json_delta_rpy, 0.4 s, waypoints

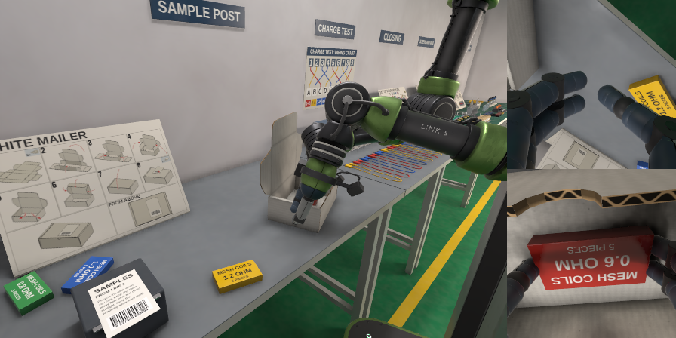R 411 -11 22, 17 -1 -98, 2 100 0, 90, tips 0 -53 146, 12 54 146, -12 54 147. L 361 245 133, 33 -24 -91, -10 95 -29, 9, tips 0 14 145, 12 -12 146, -12 -12 146. Base. Camera 223 740 432, 41 -83 -37, -89 -45 0

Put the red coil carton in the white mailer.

{"right": {"position": {"x": 0.9, "y": 0.1, "z": 13.3}, "rotation": {"roll": 0.6, "pitch": -0.1, "yaw": 0.5}, "grip": 0.78, "thumb": {"thumb_x": 0.0, "thumb_y": -4.5, "thumb_z": -0.1}, "index": {"index_x": 0.0, "index_y": 5.3, "index_z": 0.2}, "middle": {"middle_x": 0.0, "middle_y": 4.5, "middle_z": 0.3}}, "left": {"position": {"x": 93.7, "y": 76.7, "z": -40.2}, "rotation": {"roll": 12.9, "pitch": 5.1, "yaw": -37.7}, "grip": 0.68, "thumb": {"thumb_x": 0.0, "thumb_y": 40.5, "thumb_z": 0.3}, "index": {"index_x": 0.0, "index_y": -41.5, "index_z": 0.2}, "middle": {"middle_x": 0.0, "middle_y": -41.5, "middle_z": 0.2}}, "base": {"forward": 0.0, "left": -0.1, "turn_left": 0.0}}
